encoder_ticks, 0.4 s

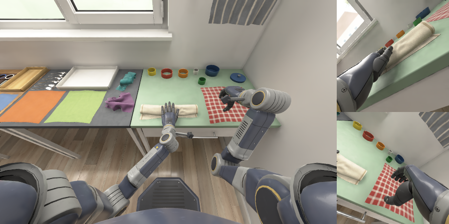R joints 11 29 8 121 11 -103 -12, 482 -274 963, 21 0 -98, 98 0 21, 60, tips 15 9 124, 21 84 126, 4 84 125, -13 85 122, -28 87 109. L joints -42 6 -2 91 -54 -53 61, 501 -17 779, 50 0 -87, -87 0 -50, 30, tips 55 -104 74, 27 -144 96, 4 -153 102, -18 -145 97, -40 -124 83. Torso joints 526. Base. Head 0 53. Camera 107 -1 1379, 61 0 -80, 0 -100 0
2172,2375,2136,3429,2173,882,1908,60,15,9,124,21,84,126,4,84,125,-13,85,122,-28,87,109,1567,2113,2023,3089,1436,1443,2740,30,55,-104,74,27,-144,96,4,-153,102,-18,-145,97,-40,-124,83,526,0,0,2048,2049,2647

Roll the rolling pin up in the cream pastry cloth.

2171,2375,2136,3428,2172,882,1909,59,15,9,124,21,84,126,4,84,125,-13,85,122,-28,87,109,1556,2091,2013,3109,1430,1426,2756,29,55,-104,74,26,-143,97,4,-153,102,-18,-145,98,-39,-121,88,526,0,0,2048,2050,2647
